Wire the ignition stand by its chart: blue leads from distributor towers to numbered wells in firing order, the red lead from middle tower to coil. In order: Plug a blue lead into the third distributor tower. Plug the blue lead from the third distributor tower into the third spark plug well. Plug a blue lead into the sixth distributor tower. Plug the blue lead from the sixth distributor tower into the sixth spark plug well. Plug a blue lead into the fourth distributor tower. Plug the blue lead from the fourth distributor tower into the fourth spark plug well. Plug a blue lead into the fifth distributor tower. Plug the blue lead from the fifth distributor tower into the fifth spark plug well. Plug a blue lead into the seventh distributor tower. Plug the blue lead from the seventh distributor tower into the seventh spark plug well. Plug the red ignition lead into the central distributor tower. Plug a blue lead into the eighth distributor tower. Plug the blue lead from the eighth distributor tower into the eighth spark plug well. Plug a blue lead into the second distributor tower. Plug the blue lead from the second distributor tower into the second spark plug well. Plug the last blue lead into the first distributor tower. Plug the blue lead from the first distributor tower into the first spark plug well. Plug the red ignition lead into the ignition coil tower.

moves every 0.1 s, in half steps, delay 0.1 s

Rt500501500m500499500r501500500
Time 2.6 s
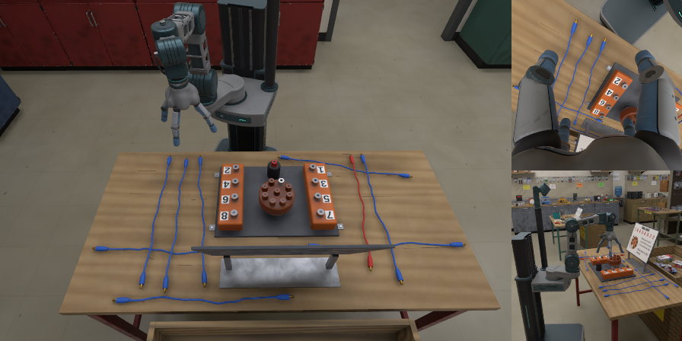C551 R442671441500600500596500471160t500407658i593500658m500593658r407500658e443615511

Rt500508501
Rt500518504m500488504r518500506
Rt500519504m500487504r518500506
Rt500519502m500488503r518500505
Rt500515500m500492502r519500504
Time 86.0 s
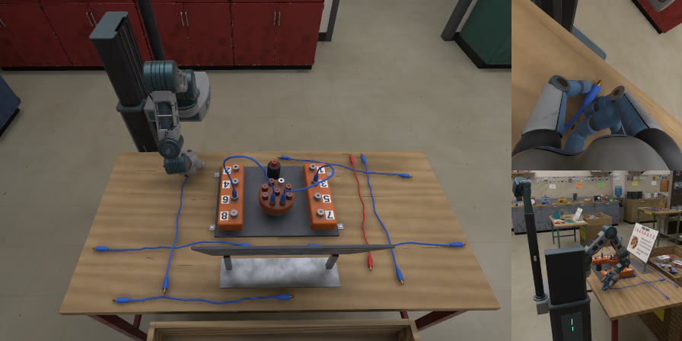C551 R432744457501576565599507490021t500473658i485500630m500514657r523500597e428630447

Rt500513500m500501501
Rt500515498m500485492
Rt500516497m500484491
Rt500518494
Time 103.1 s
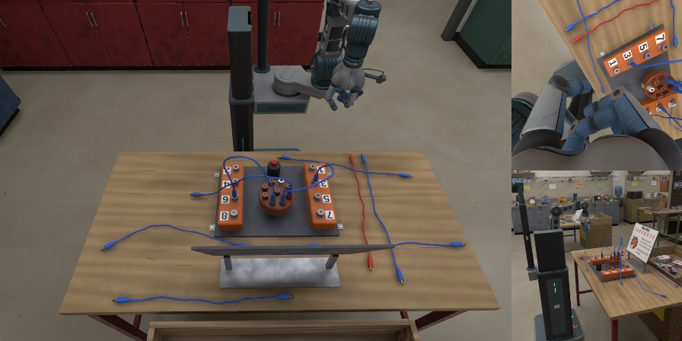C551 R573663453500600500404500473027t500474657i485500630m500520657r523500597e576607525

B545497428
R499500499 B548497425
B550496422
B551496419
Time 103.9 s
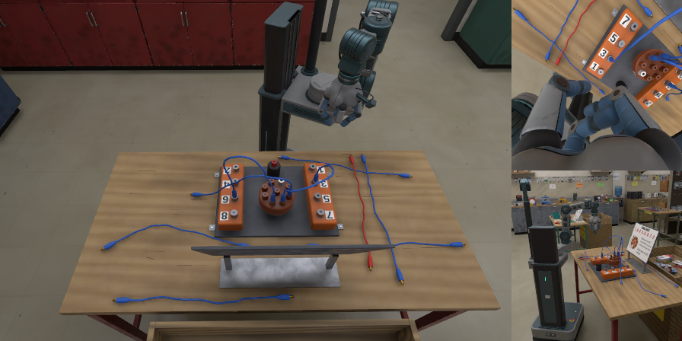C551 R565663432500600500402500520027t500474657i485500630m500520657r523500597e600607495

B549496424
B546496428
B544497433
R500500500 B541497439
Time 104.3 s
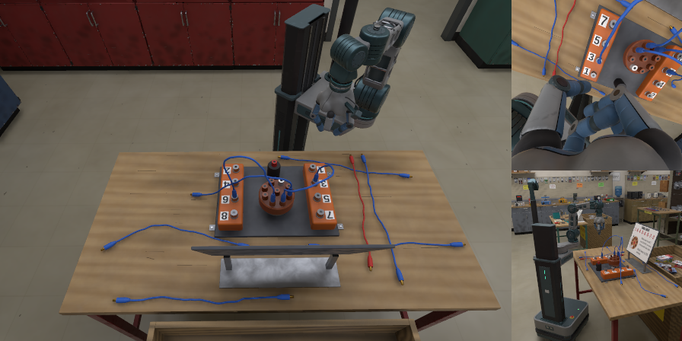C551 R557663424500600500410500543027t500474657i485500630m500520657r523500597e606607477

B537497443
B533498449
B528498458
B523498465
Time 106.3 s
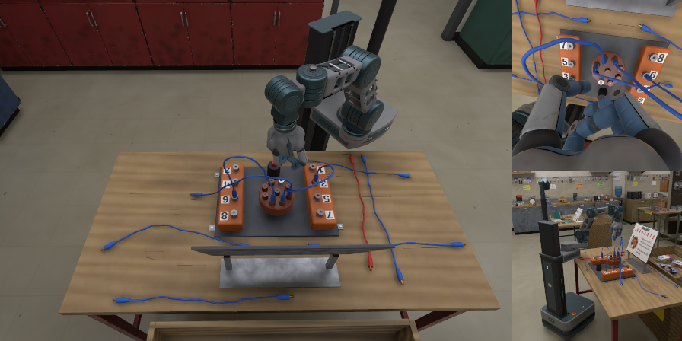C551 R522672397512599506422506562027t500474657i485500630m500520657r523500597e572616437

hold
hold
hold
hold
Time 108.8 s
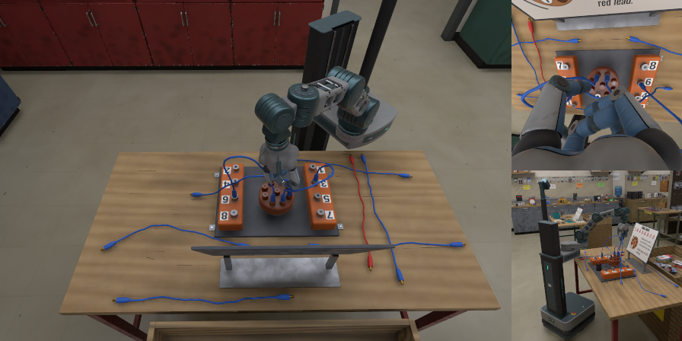C551 R518674383513599504432506573023t500474657i485500630m500516657r523500597e561626427

R537504551506532506500
R544506560507548507500
R534510553510560510500
R526516545511566511500
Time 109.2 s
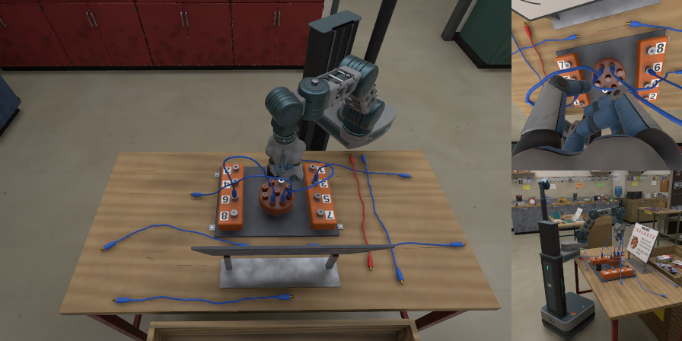C551 R524674391511599504448502585023t500474657i485500630m500516657r523500597e572619432

R524516541510566510500
R526514537507566510500
R524516532506568511500
R524516532503568511500
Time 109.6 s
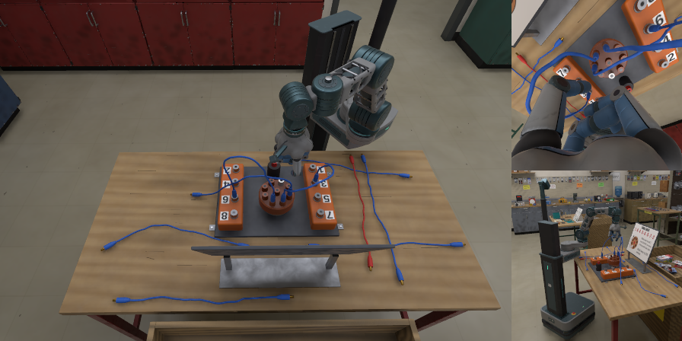C551 R529677399507600506493494600023t500474657i485500630m500516657r523500597e581615435

R524516532500566511500
R524516532499568510500
R522518532499568507500
R520518531497568506500
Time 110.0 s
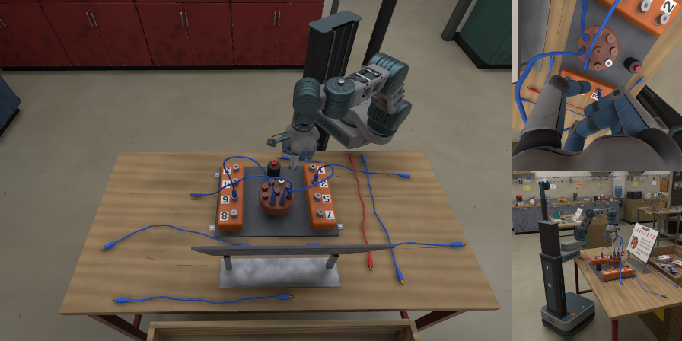C551 R534680406502600504542496591023t500474657i485500630m500516657r523500597e592620434

R522518532497568503500
R524520535497568503500
R524522538499566501500
R532526542500558500500e530530535
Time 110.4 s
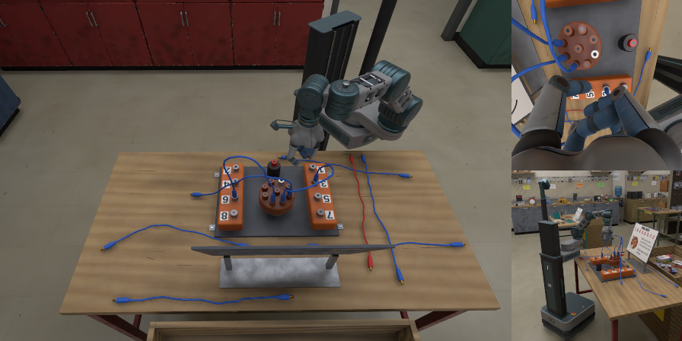C551 R538683413500600500580500560023t500474657i485500630m500516657r523500597e596627436

R534528545500546500500e534526542
R526518534500528500500e523518531
Re507504510
hold
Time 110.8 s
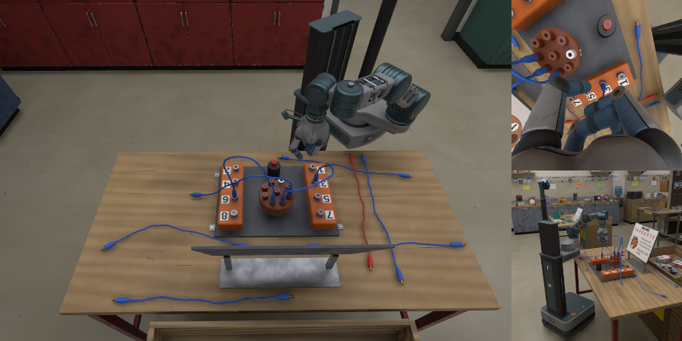C551 R545688421499600499596501530023t500474657i485500630m500516657r523500597e602633442

hold
hold
hold
hold
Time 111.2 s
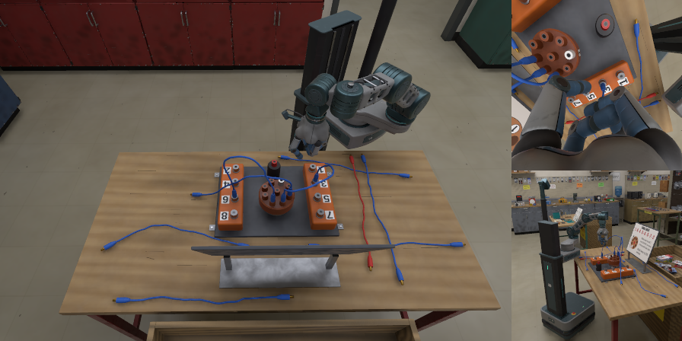C551 R545688421500600499596500529023t500474657i485500630m500516657r523500597e602632442

B497500504
B493500512
B487500521
B482500529
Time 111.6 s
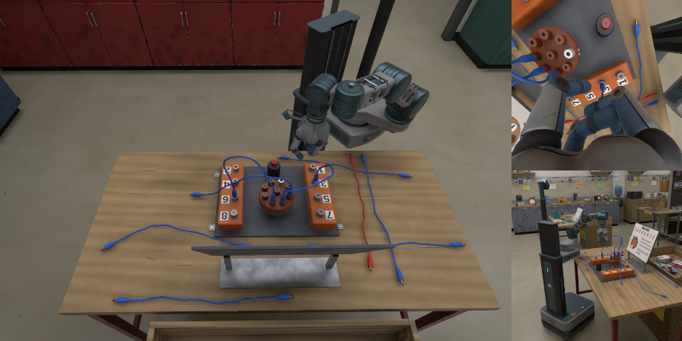C551 R546688421500600500595500531023t500474657i485500630m500516657r523500597e602632443

B477499537
R500500500 B473499545
B468499550
R500500500 B464498556
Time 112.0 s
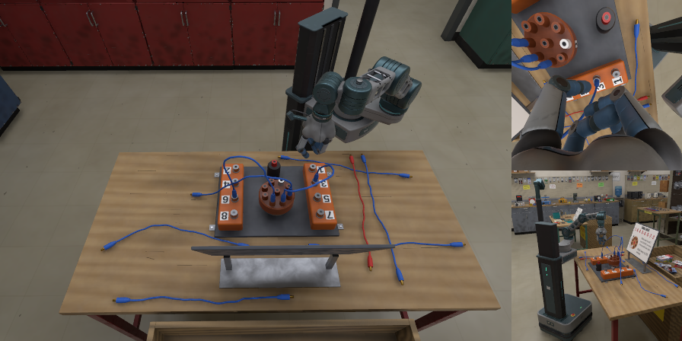C551 R551688423500600499590500543023t500474657i485500630m500516657r523500597e604632452

B460498564
B457497568
R500500500 B455497572
B453497575
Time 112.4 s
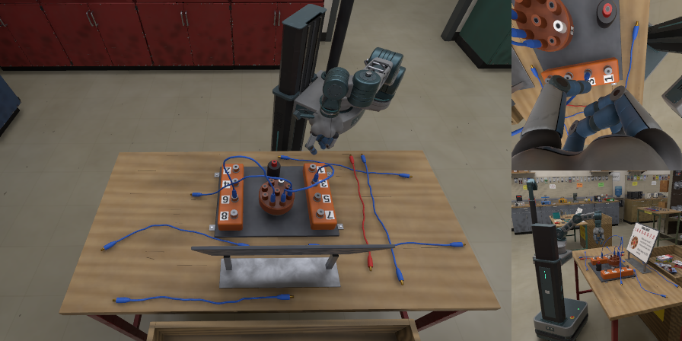C551 R557688428500600499582500558023t500474657i485500630m500516657r523500597e604632466

B451496577
B450496580
B449496581
R500500500 B449496580
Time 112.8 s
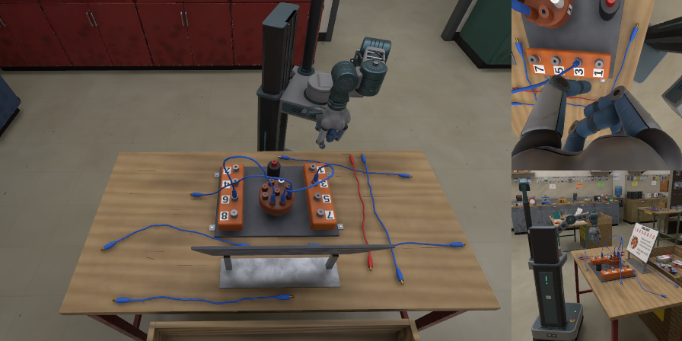C551 R565688437500600499563500577023t500474657i485500630m500516657r523500597e601632485

B450496579
B451496577
B453496574
B456497571
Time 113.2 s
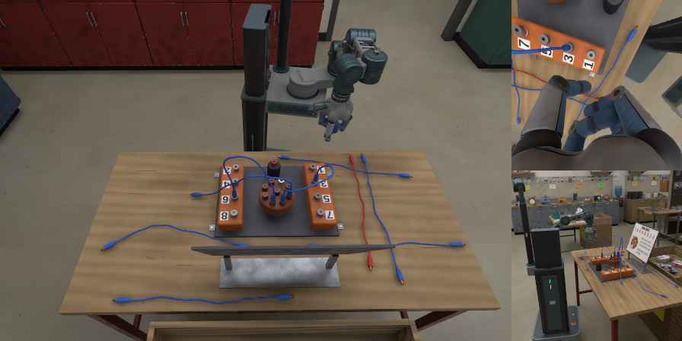C551 R569688446500600499545500589023t500474657i485500630m500516657r523500597e592632502

B458497565
B461497561
B465497556
B470498548
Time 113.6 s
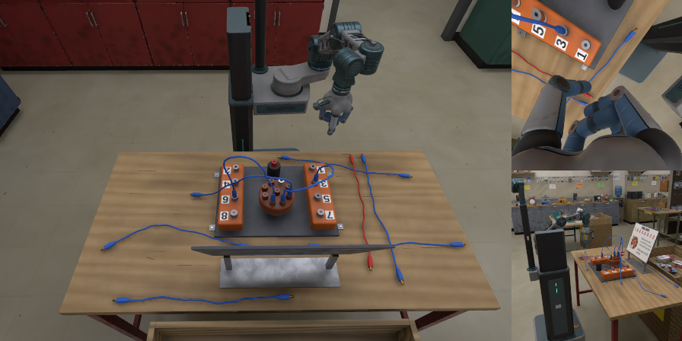C551 R571688456500600499523500597023t500474657i485500630m500516657r523500597e582632514

R501500499 B474498539
B478499533
B483499526
R500500500 B489499518
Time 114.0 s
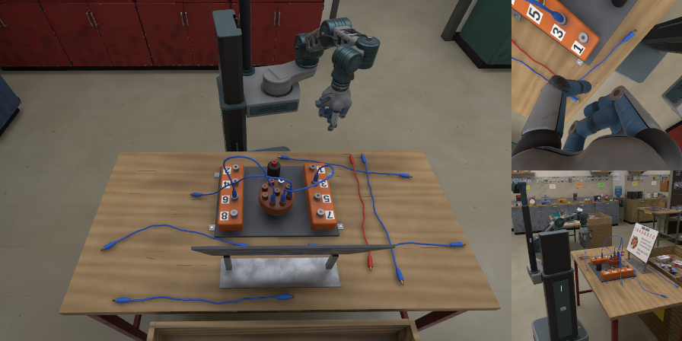C551 R571688461501600500511500599023t500474657i485500630m500516657r523500597e575632521

R500500500 B494499510
B496499504
B492499500
R499500499 B484499497
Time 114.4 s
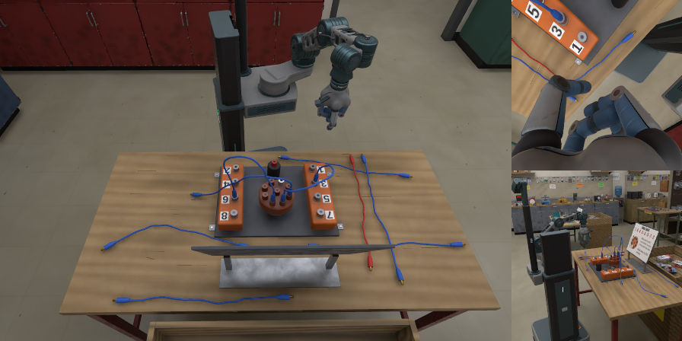C551 R570688461500600500509500600023t500474657i485500630m500516657r523500597e572632522

B474499492
B465500486
B458500481
B451501479
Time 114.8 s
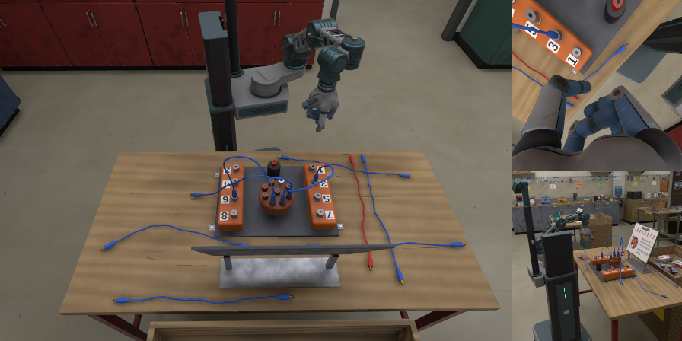C551 R557688458500600500510500599023t500474657i485500630m500516657r523500597e561632520

B444501478
B438502477
B435502477
B433502477
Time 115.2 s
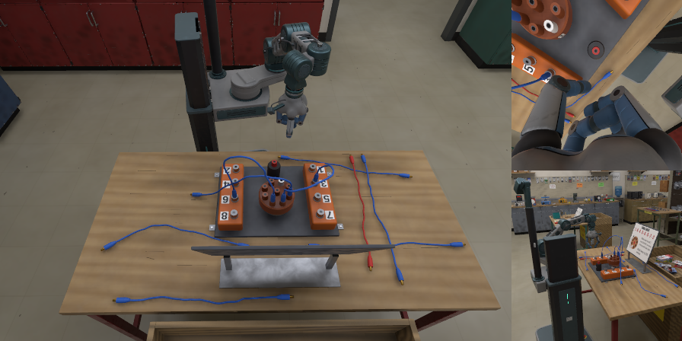C551 R527688450500600500515500599023t500474657i485500630m500516657r523500597e536632512

B431502478
B431503478
B433503479
B436503482
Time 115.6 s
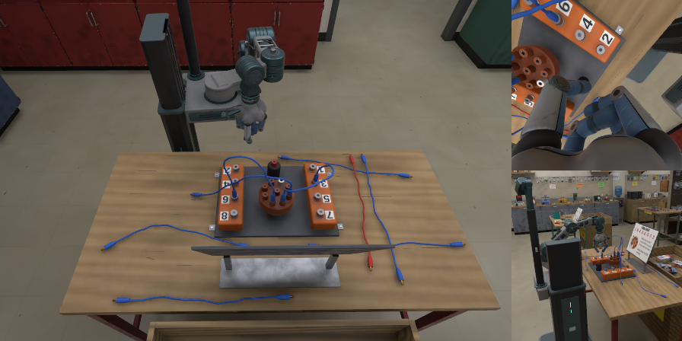C551 R491688443500600500522500598023t500474657i485500630m500516657r523500597e505632504

B440502485
B446502487
B452502489
B459502491
